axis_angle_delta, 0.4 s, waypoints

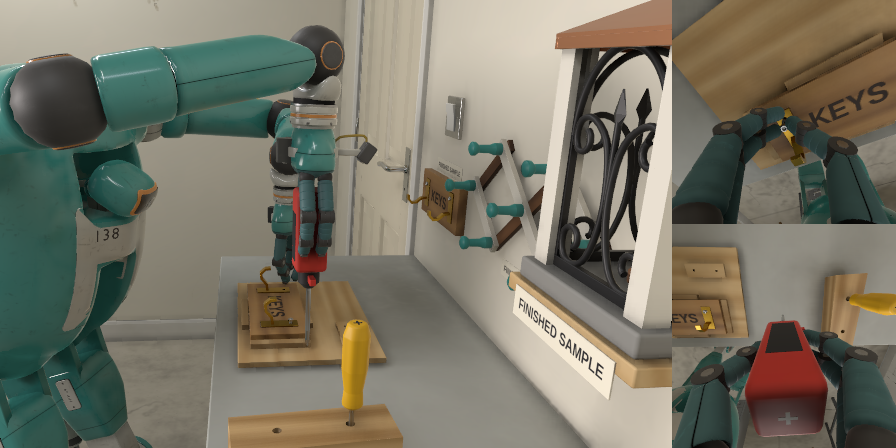R 533 -150 246, 1 -3 -100, 46 -89 3, 35, tips 0 -26 145, 12 26 146, -12 27 147. L 389 186 67, 1 2 -100, -10 -99 -2, 2, tips 0 10 146, 12 -8 146, -12 -10 147. Base. Camera 758 -889 471, -24 94 -25, 96 26 4

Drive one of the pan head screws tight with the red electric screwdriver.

right position: -0.5 3.8 -0.1; rotation: 0.96 0.24 -0.14 0.2; gripper: 2.1; thumb: 0.0 3.0 -1.4; index: 0.0 -2.5 -0.9; middle: 0.0 -2.5 -0.9
left position: -0.2 0.1 -0.7; rotation: -0.09 0.99 0.07 0.5; gripper: 0.0; thumb: 0.0 -0.2 -0.1; index: 0.0 0.0 0.0; middle: 0.0 0.3 -0.1
base: 0.0 0.0 0.0
